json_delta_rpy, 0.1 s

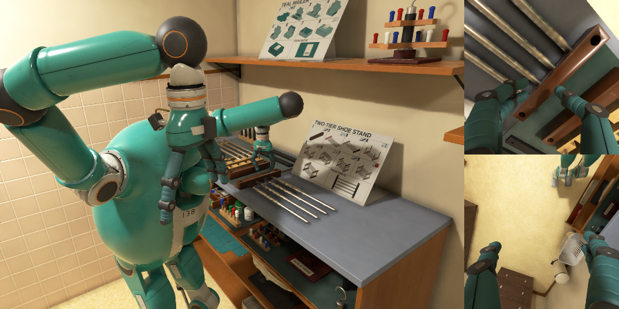R 400 -308 1252, 0 0 -100, -1 100 0, 126, tips 0 -75 146, 12 74 147, -12 74 147. L 149 525 917, 2 -1 -100, -99 -16 -2, 40, tips 0 29 146, 12 -28 147, -12 -28 147. Base. Camera 679 -652 1485, -48 80 -36, 87 50 -4

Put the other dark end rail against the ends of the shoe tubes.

{"left": {"position": {"x": -13.7, "y": 2.1, "z": 1.5}, "rotation": {"roll": 0.2, "pitch": 0.1, "yaw": -4.0}}}
